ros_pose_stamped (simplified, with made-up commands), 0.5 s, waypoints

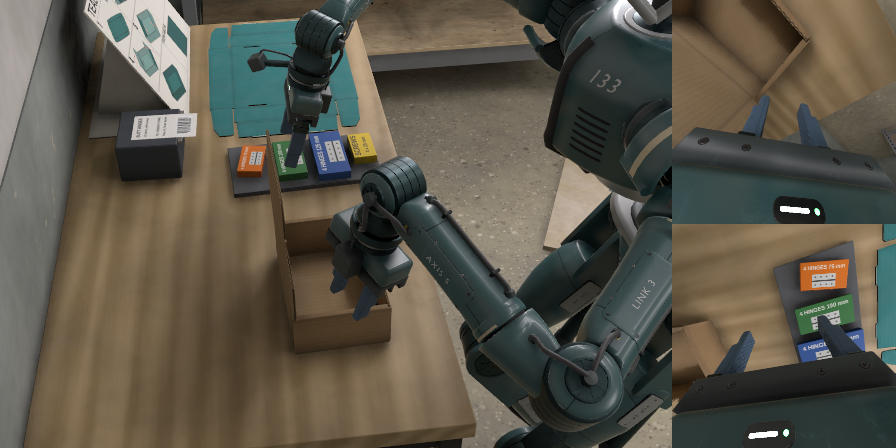R 524 -228 106, 27 -1 -96, -1 -100 1, 89. L 476 184 135, 23 -14 -96, -49 84 -24, 40. Base. Camera 587 1024 970, -8 -76 -64, -99 12 -2
right_pose: {position: {x: 0.5237, y: -0.2277, z: 0.1060}, orientation: {x: 0.991, y: -0.005, z: 0.136, w: 0.004}}
right_gripper: {position: 0.0889}
left_pose: {position: {x: 0.4758, y: 0.1838, z: 0.1351}, orientation: {x: -0.263, y: 0.955, z: -0.099, w: 0.092}}
left_gripper: {position: 0.0399}
base: {forward: 0.0000, left: 0.0000, turn_left: 0.000}

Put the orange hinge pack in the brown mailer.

right_pose: {position: {x: 0.5863, y: -0.3099, z: 0.0832}, orientation: {x: 0.992, y: -0.087, z: 0.088, w: 0.015}}
right_gripper: {position: 0.0999}
left_pose: {position: {x: 0.4915, y: 0.2092, z: 0.1549}, orientation: {x: -0.485, y: 0.846, z: -0.202, w: -0.095}}
left_gripper: {position: 0.0369}
